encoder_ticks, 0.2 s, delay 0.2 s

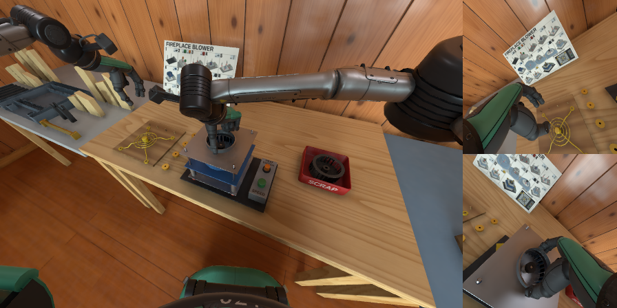R joints 106 11 -95 101 -118 95 -76, 476 63 165, -1 -2 -100, 97 -25 0, 83, tips 15 0 125, 24 97 125, 6 97 126, -10 43 56, -22 42 51. L joints 119 70 -104 95 85 -59 21, 586 353 229, 2 0 -100, -99 11 -2, 38, tips 15 -20 124, 24 -73 125, 6 -74 125, -10 -40 66, -21 -39 60. Torso joints 233. Base. Head 4 41. Camera 144 6 481, 65 5 -75, 7 -100 -1
3252,2173,962,3198,700,3130,1180,83,15,0,125,24,97,125,6,97,126,-10,43,56,-22,42,51,3403,2845,863,3127,3013,1374,2284,38,15,-20,124,24,-73,125,6,-74,125,-10,-40,66,-21,-39,60,233,0,0,2048,2094,2515

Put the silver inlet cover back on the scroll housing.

3249,2170,959,3192,698,3128,1180,68,16,29,124,22,80,127,6,82,124,-10,44,56,-21,42,50,3402,2845,863,3127,3013,1375,2284,38,16,-20,124,24,-73,125,7,-74,125,-10,-41,66,-21,-39,60,233,0,0,2048,2094,2515
